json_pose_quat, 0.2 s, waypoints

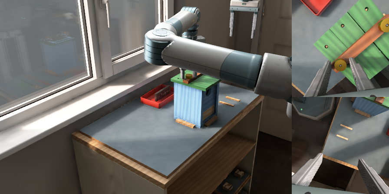R 462 -388 363, 0 0 -100, 99 12 0, 90. L 563 -27 261, 0 0 -100, -64 -77 0, 46. Base. Camera -33 1121 816, 52 -72 -45, -82 -57 -4
{"right": {"position": [0.462, -0.388, 0.363], "rotation": [0.000, 0.663, 0.748, 0.001], "gripper": 0.090}, "left": {"position": [0.563, -0.027, 0.261], "rotation": [0.001, -0.940, 0.343, 0.002], "gripper": 0.046}, "base": [0.000, 0.000, 0.000]}

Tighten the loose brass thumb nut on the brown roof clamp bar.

{"right": {"rotation": [0.001, 0.664, 0.748, 0.000]}, "left": {"position": [0.562, -0.026, 0.262], "rotation": [0.002, -0.939, 0.345, 0.002]}, "base": [0.000, 0.000, -0.001]}
